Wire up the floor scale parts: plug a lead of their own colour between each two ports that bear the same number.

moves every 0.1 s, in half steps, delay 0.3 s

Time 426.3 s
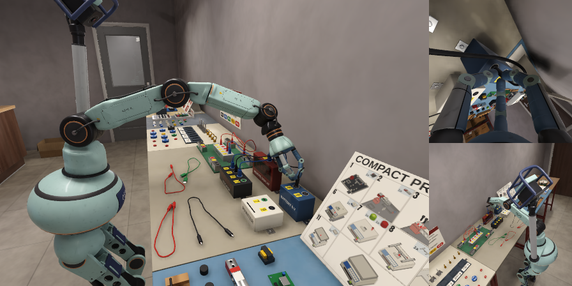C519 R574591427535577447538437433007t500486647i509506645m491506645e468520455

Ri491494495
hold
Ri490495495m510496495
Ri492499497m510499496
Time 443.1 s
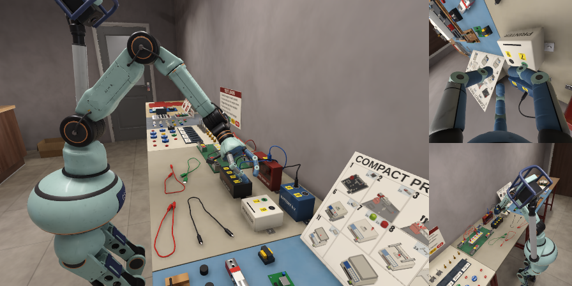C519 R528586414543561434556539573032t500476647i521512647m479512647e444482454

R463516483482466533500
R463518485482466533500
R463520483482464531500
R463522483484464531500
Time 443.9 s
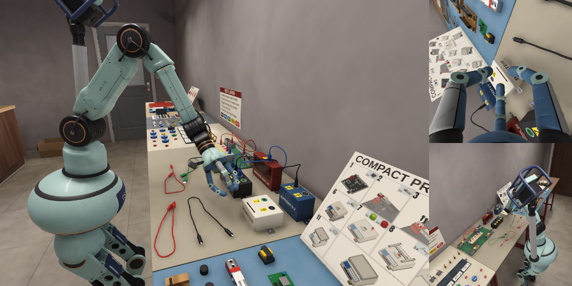C519 R513594407547566441486571569032t500476647i521512647m479512647e439478449

R477548478495488520500
R491536487499498510500
R498518496
hold
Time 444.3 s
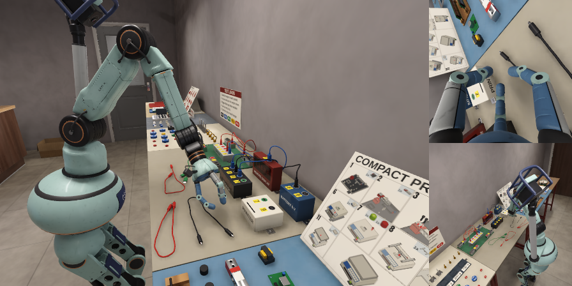C519 R505604402543571444459570558032t500476647i521512647m479512647e442481445

R500498500
hold
hold
hold
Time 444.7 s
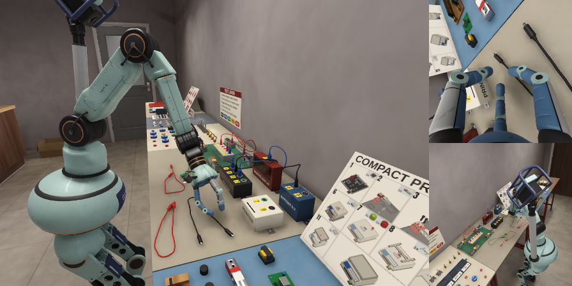C519 R505606401541572444458570558032t500476647i521512647m479512647e444482444

hold
R500502500
R502504500
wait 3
R507508488t500506500i496497500m505497500
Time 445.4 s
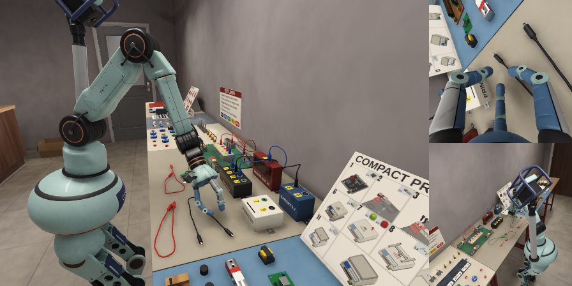C519 R505607401541572444458570558032t500476647i521512647m479512647e444483444

R514516477
R518520471500502502500t500505500i495497500m505497500
R518520471t500504498i495497498m505497498
R518520473t500509496i488494494m512493494
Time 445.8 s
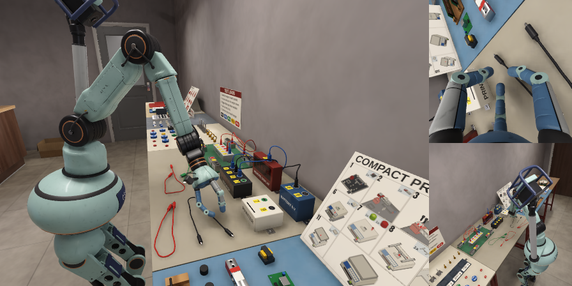C519 R506608399541572444458570558025t500480647i518510647m482510647e446484443

R516520477t500500501i499500500m501500500
R511524485t500497502
R505526492i505503503m495503503
R502520498
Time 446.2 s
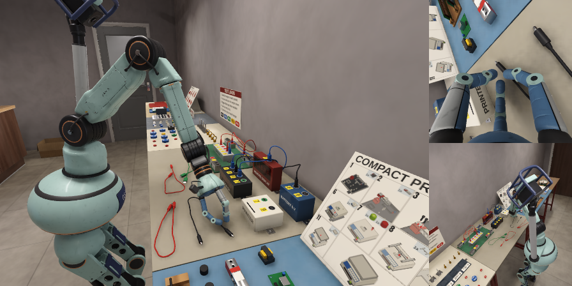C519 R511613392540572444458569559011t500485646i511507644m489506645e450489439

R500514500
hold
Ri501502501m499502501
Rm499503501
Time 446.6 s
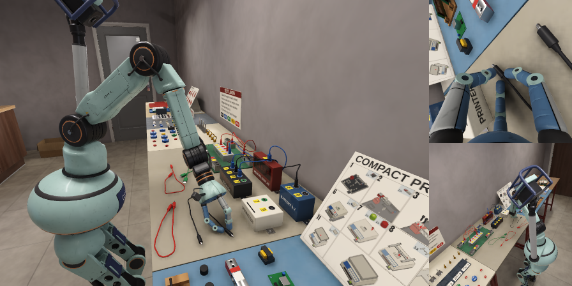C519 R511617392541572443458570558017t500482647i514507646m486507646e452492438

Rm498504501
Rt500504500i493498500m508498499
Ri490496497m511496496
hold
Ri493498497m507498497
Ri494499497
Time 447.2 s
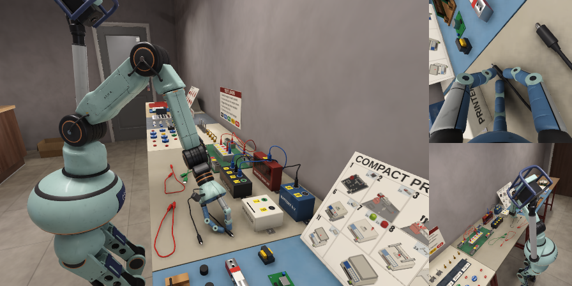C519 R511617392540572444458569558008t500485647i510504645m491505645e453493438

hold
hold
Ri495500498
hold
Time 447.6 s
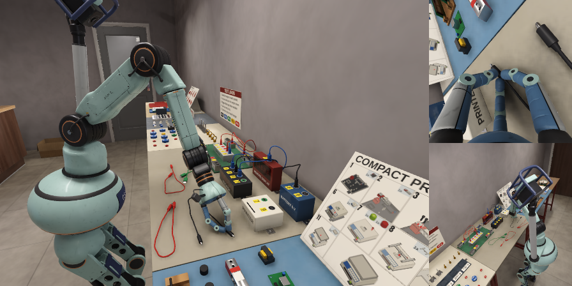C519 R511617392540572444458569558006t500486647i509504645m491504645e453493438

hold
R500490500
R500474500
R500450500
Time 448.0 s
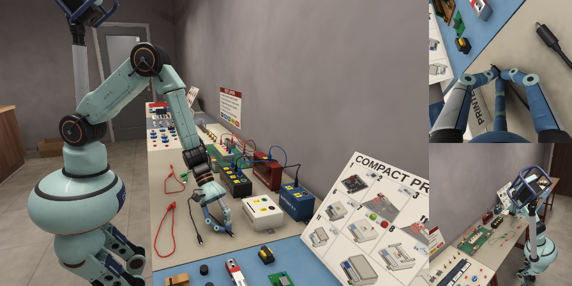C519 R511617392540572444458569558006t500486647i509504645m491504645e453493438

R500438500
R500458500
R500486500
hold
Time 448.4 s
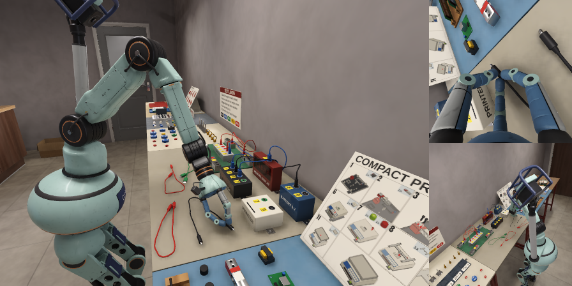C519 R511608392541572444458569558006t500486647i509504645m491504645e447486439

hold
R502478500498500496500
R508454503499502492500
R518438505499512488500
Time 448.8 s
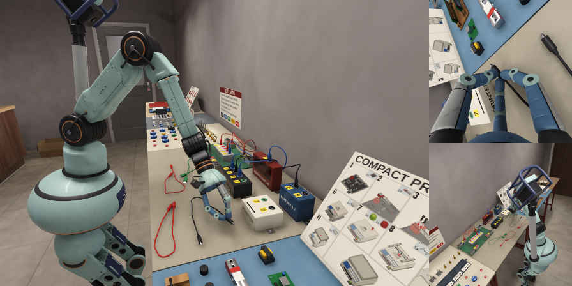C519 R511606392541572444458570558006t500486647i509504645m491504645e446485440

R526434508501522486500
R529446508503528488500
R530458506507532490500
R528468506511532491500
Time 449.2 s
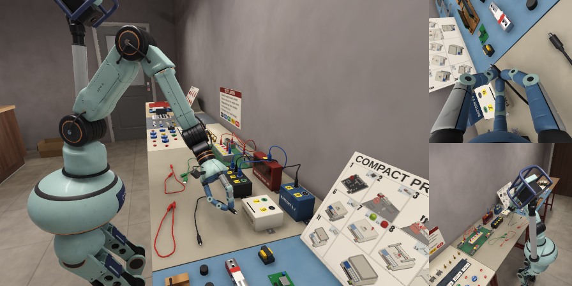C519 R514594393541569440469573561006t500486647i509504645m492504645e440479443

R524474506513532493500
R522478504517532493500
R522480504519530493500
R522480504521528493500
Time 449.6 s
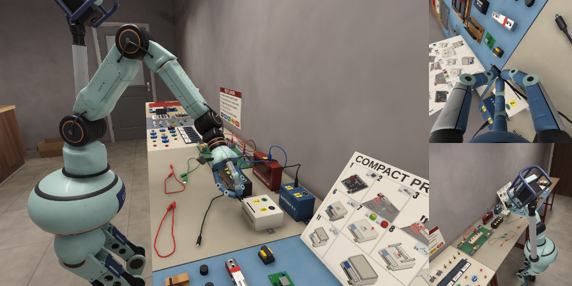C519 R520586394530571436490569572006t500486647i509504645m492504645e441480445

R520484503523526494500
R518486501525526494500
R518486501527524494500
R518488501527522494500
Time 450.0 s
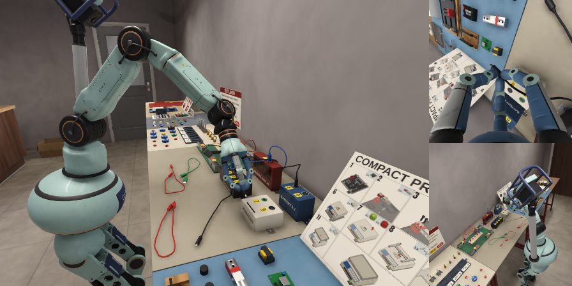C519 R524582395521579443510556582006t500486647i510504645m492504645e442481444

R516488501528520494500
R514490501530520494500
R514492501531518492500
R514494499531516492500
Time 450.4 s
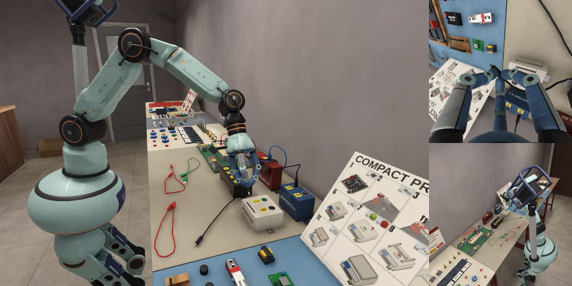C519 R528580396516589458527538589006t500486647i510504645m492504645e443482440

R514492499531514492500
R514492501533514492500
R514494501533512490500
R514496501533510490500
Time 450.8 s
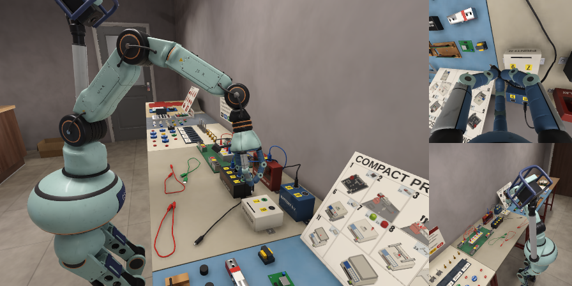C519 R531578397517596477539514591006t500486647i510504645m492504645e444484435

R514496499533510490500
R514498501533510488500
R514498501533510488500
R512500501533508488500
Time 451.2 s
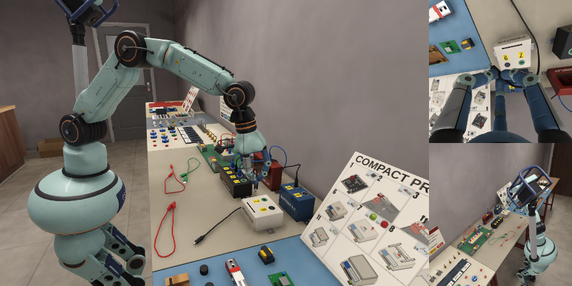C519 R535577399522597500547489587006t500486647i510504645m492504645e445486429

R514500501533508486500
R512502501533508486500
R514504501533508486500
R514506501533508486500
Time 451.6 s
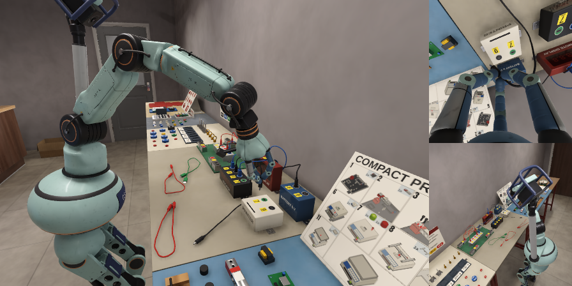C519 R538576400532592522551463578006t500486647i510504645m492504645e445489423

R514508503531508484500
R516510503531508484500
R516516503529508484500
R514526503521506489500
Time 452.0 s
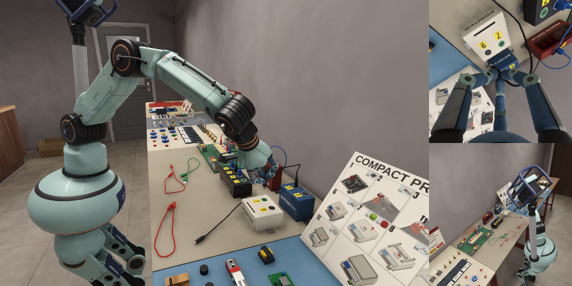C519 R542577401543580541550441563006t500486647i510504645m492504645e446493417

R510530503512502497500
R506520502
hold
hold
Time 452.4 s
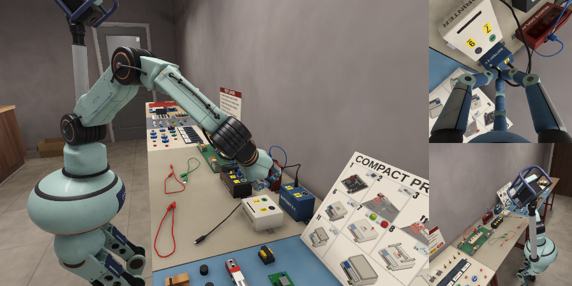C519 R545582402551569552547428550006t500486647i510504645m492504645e449499413

hold
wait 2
R502520498504500502500
R506540498506500504500
R508548497506500506500
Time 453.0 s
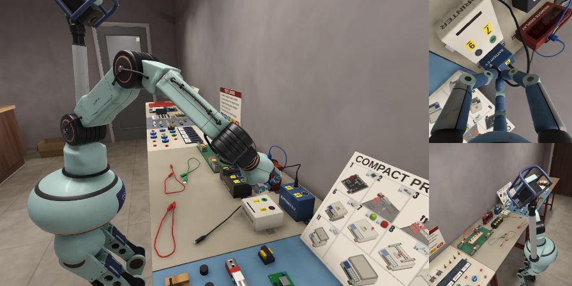C519 R545582402551569552547428550006t500486647i510504645m492504645e449500412

R506542496506502506500
R502528498
R500508500502500500500
hold
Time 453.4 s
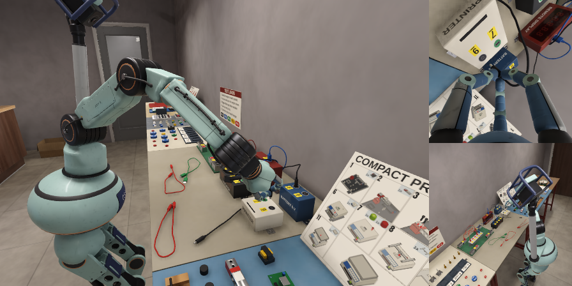C519 R546590401548569554550428547006t500486647i510504645m492504645e453507410

hold
R500500500
hold
hold
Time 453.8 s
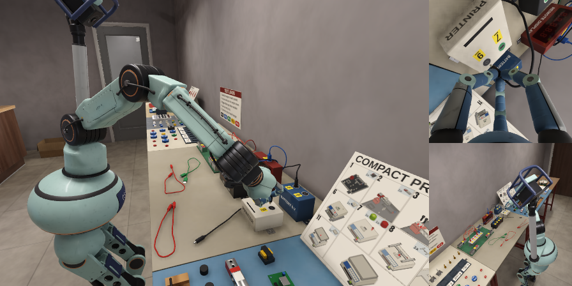C519 R546593401548568555551427546006t500486647i510504645m492504645e453508409

R502508500502500504500
R504518498503500508500
R506518500
R508510501
R506508502
R504508502
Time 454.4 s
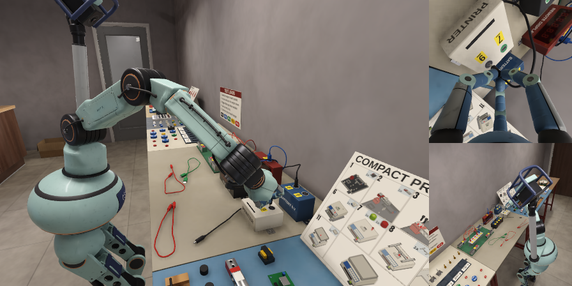C519 R547595401545569556553428545006t500486647i510504645m492504645e455512408

R504508500
R504506500
R502506500
R500506500
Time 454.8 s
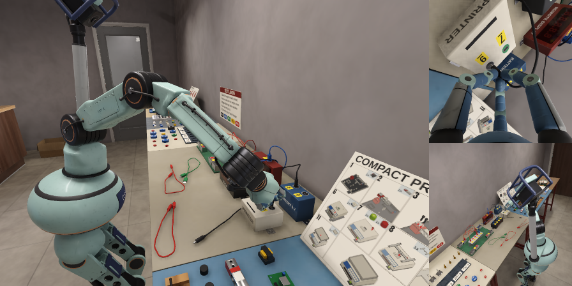C519 R548597401545569556553428545006t500486647i510504645m492504645e456514408

R500506500
hold
hold
R500504502490500505500
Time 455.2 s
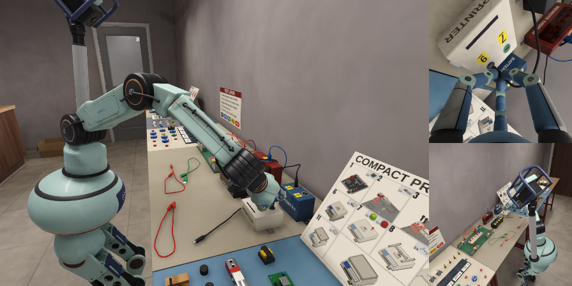C519 R549597401545569556553428545006t500486647i510505645m492505645e456514408

R500504502479498511500
R502502504475498514500
R504502504473498514500
R504502504473498514500
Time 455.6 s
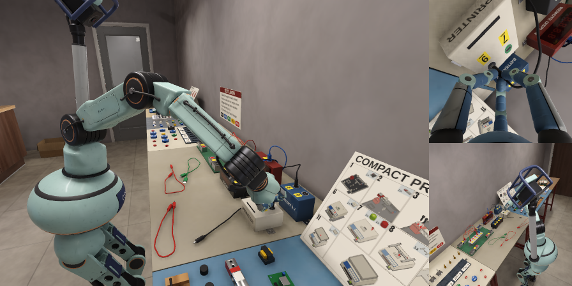C519 R548598401542575551555434551007t500486647i510505645m492505645e456512410

R502502502475500512500
R502504500483500507500
R502506500494500504500
R500506500
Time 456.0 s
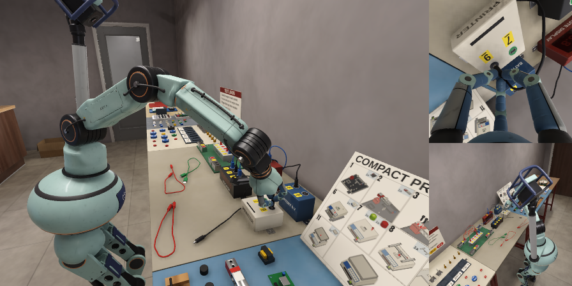C519 R549598402534587536560450562007t500486647i510506645m492505645e457509416

hold
Ri495497498
R498512498m506499498
R496518498
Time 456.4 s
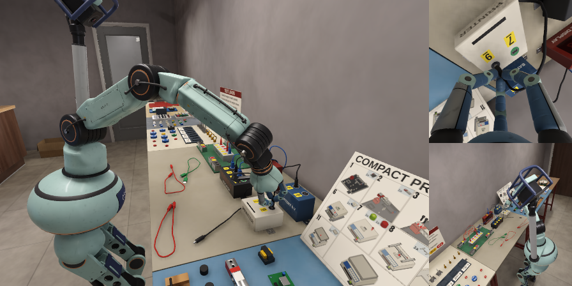C519 R549598402533588534561452563007t500486647i510506645m492505645e457508417

hold
Rm506497497
hold
R500510500
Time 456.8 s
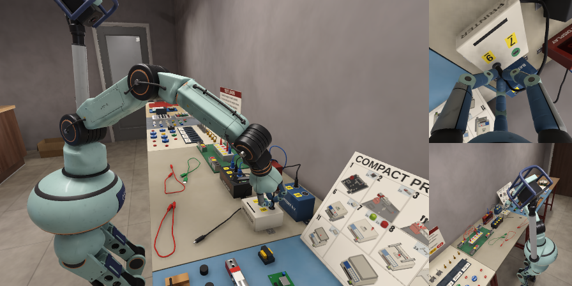C519 R548599401533588534561452563007t500486647i510506645m492506645e457508416

hold
R500514500
R500518500
hold
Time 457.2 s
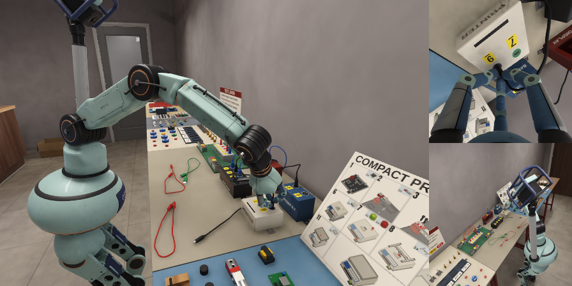C519 R548599401533588534561452563007t500486647i510506645m492505645e457509416

hold
hold
R502516502
R502518502
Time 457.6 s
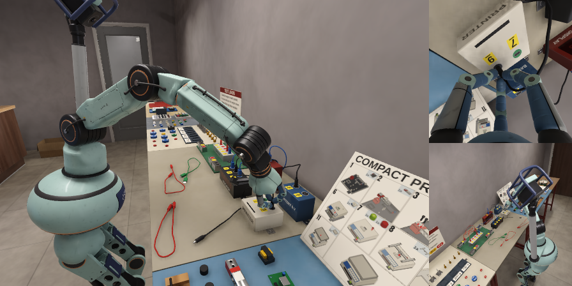C519 R548599401534588534561452563007t500486647i510506645m492506645e457509416

R502520502
R502522502
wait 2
R504514502
R506506504
R506500504
R506494504
R504492504i494500498m505500498
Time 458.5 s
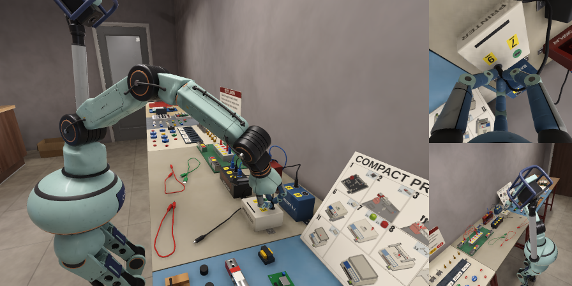C519 R548599401533588534561452563006t500486647i510505645m493504645e457509416

R502492502
hold
hold
Rm506500498
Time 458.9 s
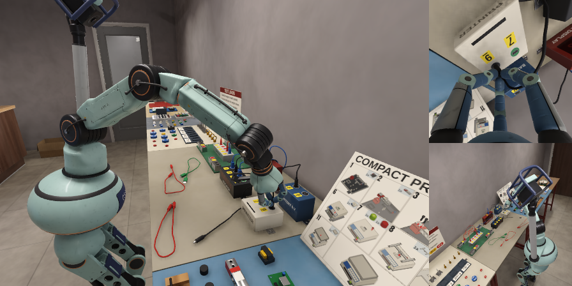C519 R549598402533588534561453563005t500486647i510503645m493503644e457508417

hold
Rt500495499i506507501m490507502
R500498500t500490499i513512501m483512502
Rt500491500i514513501m481513502
Ri508505501m492506501
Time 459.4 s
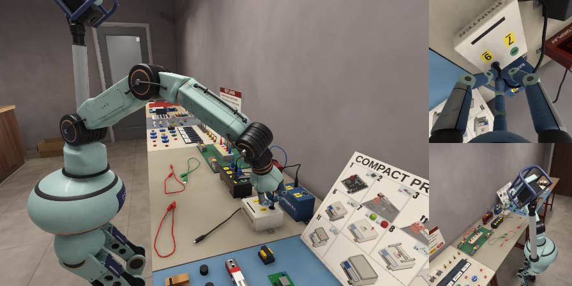C519 R549597402533588534561453563007t500485647i511504645m492503645e457508417

Ri501500500m499500500
Rm503498500
R500500500
R500498500i499499500
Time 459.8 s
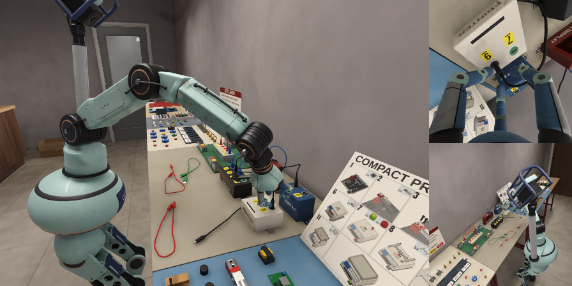C519 R549597402533588534561453563035t500476647i522514646m477514647e457508417

R498496498
R496490498
R494482496
R486468493498502502500
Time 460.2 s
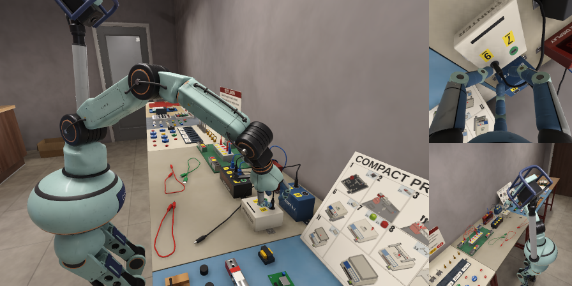C519 R549597402533588534561453563032t500476647i521512646m479512647e457508417

R473456490494502504500
R447456488485502519500
R427466489475502534500
R426484493469502542500
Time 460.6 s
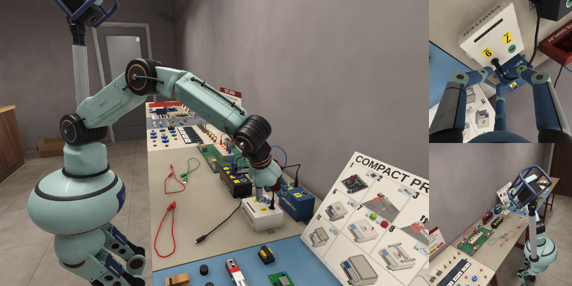C519 R545590400532589532562455564032t500476647i521512646m479512647e454502418

R434498495465500544500
R440508496463500541500
R444514498461502539500
R446520498459502539500
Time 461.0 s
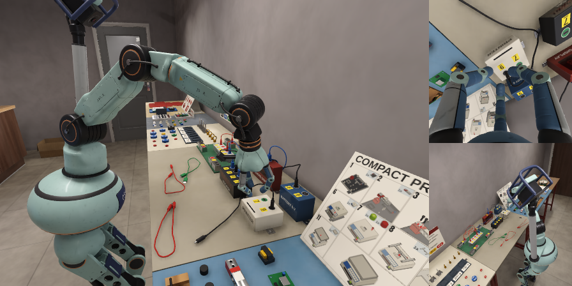C519 R529586398506599511571488569032t500476647i521512646m479512647e451495424

R448526498459500537500
R448532498457498537500
R446538498457496535500
R444550498457494535500
